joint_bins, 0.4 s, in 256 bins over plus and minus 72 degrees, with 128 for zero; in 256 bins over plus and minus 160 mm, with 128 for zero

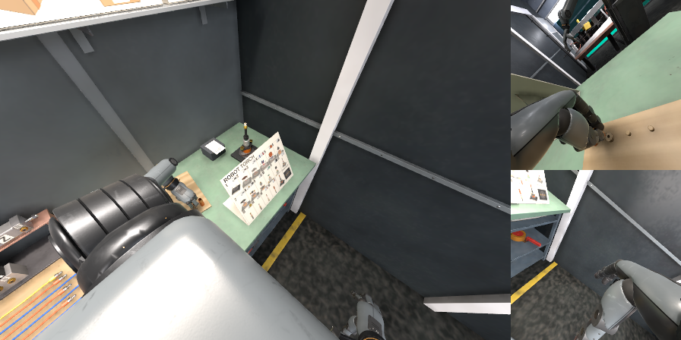R joints -48 17 -27 123 -22 -39 29, 287 -199 943, 0 1 -100, 100 0 0, 96, tips 17 -13 122, 29 106 123, 6 107 125, -18 107 121. L joints -17 43 16 58 90 -85 -132, 204 555 864, 10 -4 -99, -19 98 -6, 0, tips 17 -38 124, 24 -52 125, 6 -56 125, -13 -42 57. Torso joints 907. Base. Head 40 52. Camera 108 49 1655, 48 40 -78, 64 -77 0

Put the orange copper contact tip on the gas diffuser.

128 128 128 128 128 128 128 255 128 128 128 128 128 128 128 128 128 128 128 128 124 129 130 135 129 127 132 0 128 128 128 128 128 128 128 128 128 128 128 128 128 128 128 128 128 128
